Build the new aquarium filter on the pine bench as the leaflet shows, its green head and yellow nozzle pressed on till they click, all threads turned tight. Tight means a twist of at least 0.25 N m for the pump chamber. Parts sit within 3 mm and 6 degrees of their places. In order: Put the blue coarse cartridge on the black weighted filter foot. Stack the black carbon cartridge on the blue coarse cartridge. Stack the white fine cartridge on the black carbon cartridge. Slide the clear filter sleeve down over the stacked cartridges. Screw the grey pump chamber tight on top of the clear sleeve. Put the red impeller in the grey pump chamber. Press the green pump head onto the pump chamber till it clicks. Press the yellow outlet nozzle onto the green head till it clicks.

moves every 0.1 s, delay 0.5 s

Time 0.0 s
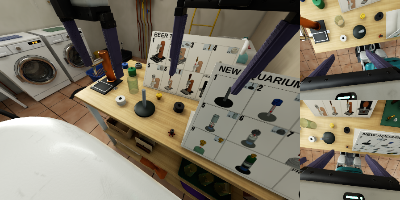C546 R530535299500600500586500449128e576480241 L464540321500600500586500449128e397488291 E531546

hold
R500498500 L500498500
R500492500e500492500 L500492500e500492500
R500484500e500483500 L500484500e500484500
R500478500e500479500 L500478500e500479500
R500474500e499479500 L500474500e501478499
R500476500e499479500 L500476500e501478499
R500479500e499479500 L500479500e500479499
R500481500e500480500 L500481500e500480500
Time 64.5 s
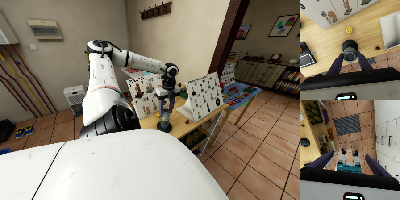C532 R571540255500600500524500403128e562485182 L525601370500600500593500538056e454515352 E577532

L500500500500535500511
L500500500500519500500
hold
L500500500500501500500
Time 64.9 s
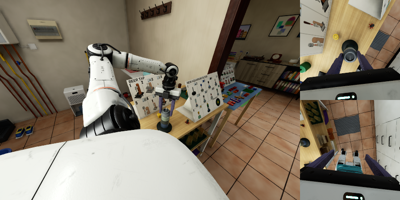C532 R571540255500600500524500403128e562485181 L525601370500600500586500449056e453517353 E577532

hold
L500500500
hold
hold
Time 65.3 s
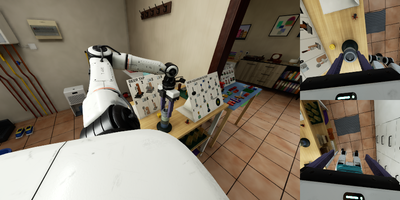C533 R571540255500600500524500403128e562485181 L525601370500600500551500414056e452519353 E577532

L500500500500487500500
L500500500500472500500
L500500500500460500500
L500500500500452500500
L500500500500448500500
L500500500500447500500
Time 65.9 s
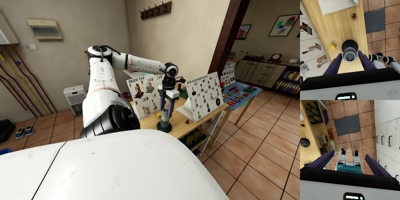C533 R571540255500600500524500403128e562485181 L524601370500600500549500413067e452519353 E577532

L500500500500448500500
L501500500500448500500
L501500500500447500500
L500500500500447500500
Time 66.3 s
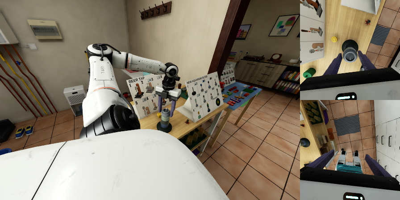C533 R571540255500600500524500403128e562485181 L524601370500600500583500444067e453517353 E577532

L500499500500448500500
L500500500500448500500e501494498
L500500500500447499500
L500500500500447500500
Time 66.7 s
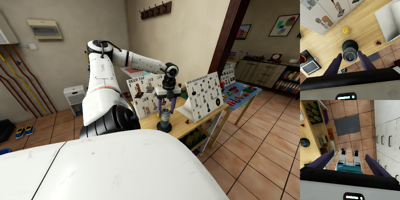C533 R571540255500600500524500403128e562485181 L524601370500600500598500519067e454514352 E577532

L500500500500448500500
L500500500500448500500
L500500500500448500500
L500500500500448500500
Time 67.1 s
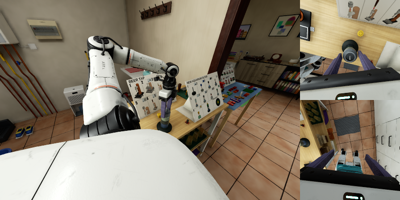C532 R571540255500600500524500403128e562485181 L525601369499600500546500589067e455511351 E577532

L500500500501447500500
L500500500501447500500
L500500500500448500500
L500500500500448500500
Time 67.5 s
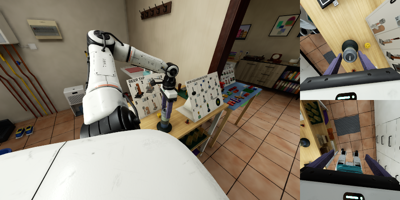C533 R571540255500600500524500403128e562485181 L525601370500600500468500595067e457507350 E577532

L500500500500448500500
L500500500500448500500
L500500500500448500500
L500500500500447500500
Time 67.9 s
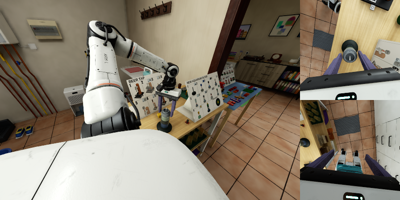C533 R571540255500600500524500403128e562485181 L525601369500600500410500543067e460501348 E577532

L499500500500447500500
L499500500500448500500e508491494
L500500500500448500500
L500500500500449500500e513490492
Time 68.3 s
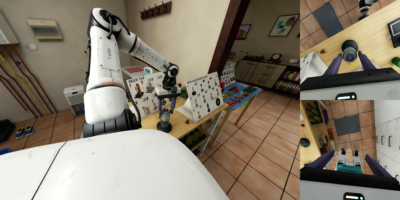C533 R571540255500600500524500403128e562485181 L525601370500600500406500466067e465495345 E577532

L500500500500457500500
L500500499500467500500
L500500500500481500500
hold
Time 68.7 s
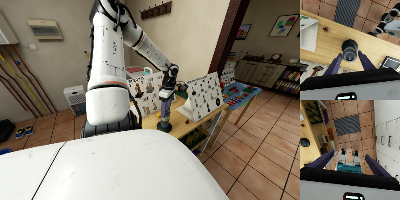C532 R571540255500600500524500403128e562485182 L524601370500600500459500409067e471489341 E577532

hold
L500500500500501500460
L500500500500501500460
L500500500500500500460
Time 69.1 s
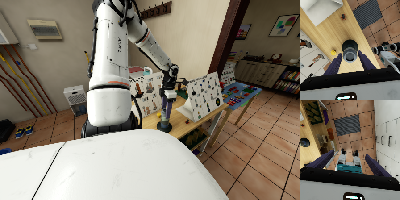C532 R571540255500600500524500403128e562485181 L524601369500600500523500403067e477484337 E577532

hold
hold
L500500500500500500490
L500500500500503500490
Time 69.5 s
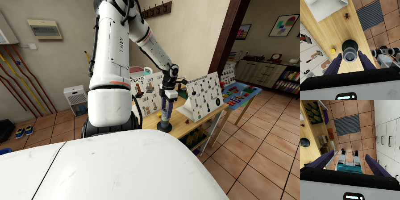C533 R571540255500600500524500403128e562485181 L525601370500600500528500404067e478484337 E577532

L500501500500514500490
L500502500500526500500
L500502500500539500500
L500503500500549500500
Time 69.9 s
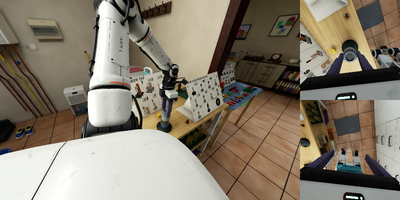C533 R571540255500600500524500403128e562485181 L525601370500600500528500404056e478484337 E577532

L500504500500552500500
L500505500500553500500
L500505500500553500500
L500505500500553500500
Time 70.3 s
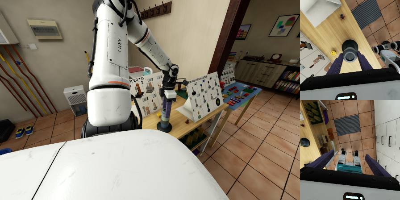C532 R571540255500600500524500403128e562485182 L525601370500600500508500400056e476485338 E577532

L500505500500553500500
L500505500500553500500
L500505500500553500500
L500505500500553500500
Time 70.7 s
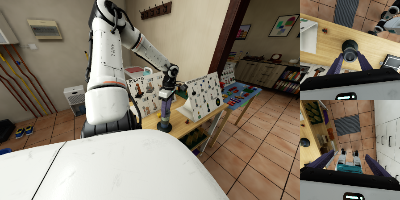C532 R571540255500600500524500403128e562485182 L525601370500600500437500422056e468492343 E577532

L500505500500553500500
L500505500500553500500
L499505500500553500500
L499505500500553500500
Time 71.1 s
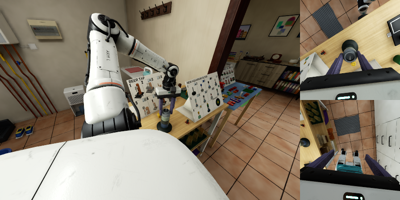C532 R571540255500600500524500403128e562485182 L525601370500600500400500490056e462499347 E577532

L499505500500554500500
L500505500500554500500
L500505500500553500500
L499505500500553500500
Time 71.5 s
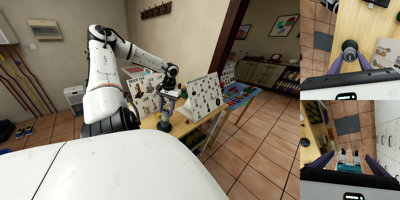C532 R571540255500600500524500403128e562485182 L525601370500600500423500564056e458505349 E577532

L499505500500553500500
L499505500500553500500
L500505500500553500500
L500505500500553500500
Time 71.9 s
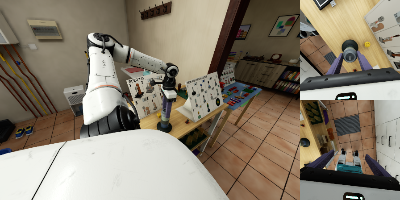C532 R571540255500600500524500403128e562485182 L525601370500600500483500599056e456510351 E577532

L499505500500553500500
L499505500500553500500
L500504500500553500500
L500503500500553500500
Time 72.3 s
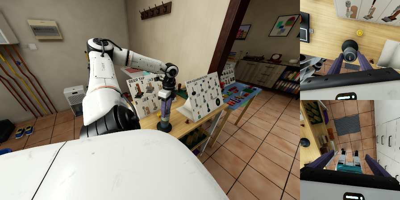C532 R571540255500600500524500403128e562485182 L525601370500600500566500575056e454513352 E577532

L500502500500553500500
L500501500500552500500
L500501500500545500500
L500500500500534500511
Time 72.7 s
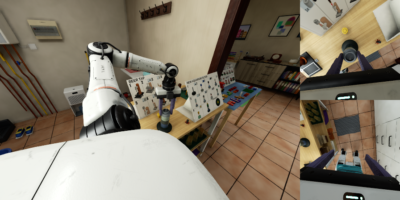C532 R571540255500600500524500403128e562485182 L525601370500600500600500505056e453516353 E577532

L500500500500519500500
hold
hold
hold
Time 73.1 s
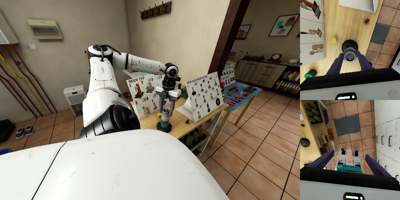C532 R571540255500600500524500403128e562485181 L525601370500600500574500433056e453518353 E577532

hold
L500500500500487500500
L500500500500472500500
L500500500500460500500
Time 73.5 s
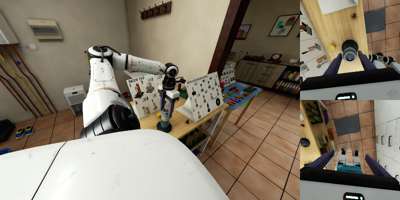C533 R571540255500600500524500403128e562485181 L525601369500600500548500413067e453519353 E577532

L500500500500452500500
L500500500500448500500
L500500500500447500500
L500500500500447500500
L500499500500448500500
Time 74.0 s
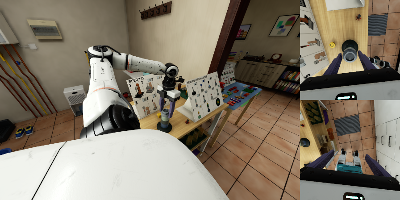C533 R571540255500600500524500403128e562485181 L525601370500600500565500424067e453519353 E577532

L500499500500448500500e500496499
L500500500500448500500
L500501500500447500500
L500500500500447500500
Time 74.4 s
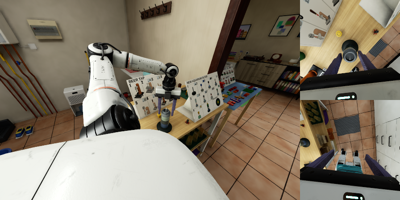C533 R571540255500600500524500403128e562485181 L525601369500600500598500480067e454516353 E577532

L500500500501448500500
L500500500501448499500
L500500500500448499500
L500500500500447500500
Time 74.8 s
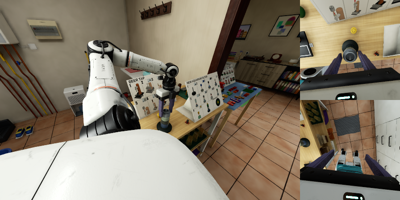C532 R571540255500600500524500403128e562485181 L524601369500600500577500564067e454514352 E577532

L500500500500447500500
L500500500500448500500
L500500500500448500500
L500500500500448500500
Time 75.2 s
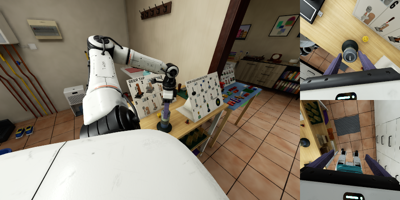C533 R571540255500600500524500403128e562485181 L524601369500600500508500600067e455510351 E577532

L500500500500448500500
L500500500500447500500
L501500500500447500500
L500500500500448500500
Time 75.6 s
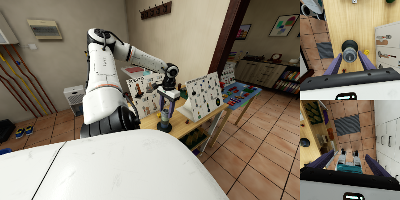C533 R571540255500600500524500403128e562485181 L524601370500600500442500581067e458506350 E577532

L500500500500448500500
L500500500500448500500
L500500500500448500500
L499500500500448500500
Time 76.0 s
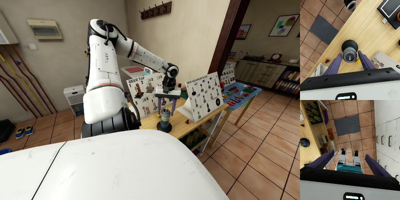C533 R571540255500600500524500403128e562485181 L524601370500600500400500505067e461500347 E577532

L499500500500448500500
L500500500500449500500
L501500500500456500500e516489491
L500500500500467500500
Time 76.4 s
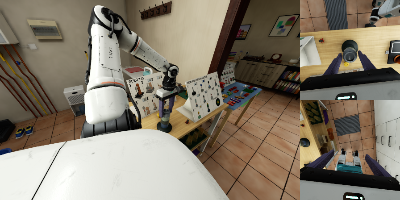C533 R571540255500600500524500403128e562485181 L525601370500600500426500432067e467493344 E577532

L500500500500482500500
L500500500500494500500
hold
L500500500500500500460
